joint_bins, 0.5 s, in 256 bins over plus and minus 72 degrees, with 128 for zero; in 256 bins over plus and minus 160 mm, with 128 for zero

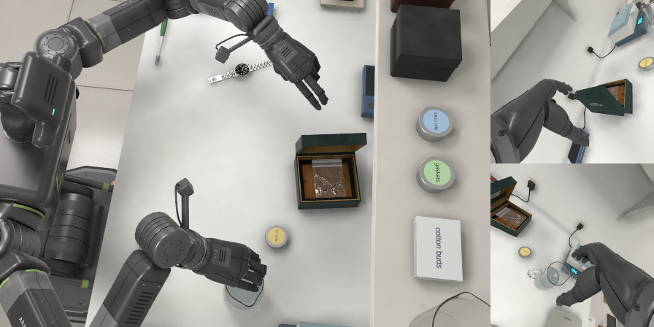R joints 125 51 -73 107 -99 97 -126, 526 -219 1029, 0 0 -100, 100 0 0, 91, tips 15 -6 124, 21 100 125, 4 100 125, -12 100 122, -28 100 105. L joints 95 46 -47 95 73 -71 -5, 641 198 1001, 40 -3 -92, -66 69 -31, 96, tips 15 12 123, 23 -106 124, 6 -106 125, -10 -40 66, -21 -39 60. Torso joints 135. Camera 566 -466 2124, -3 39 -92, 99 10 1

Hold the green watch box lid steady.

128 128 128 128 128 128 128 242 128 128 128 128 128 128 128 128 128 128 128 128 128 128 128 126 112 130 105 142 142 80 255 128 128 128 128 128 128 128 128 128 128 128 128 128 128 128 128
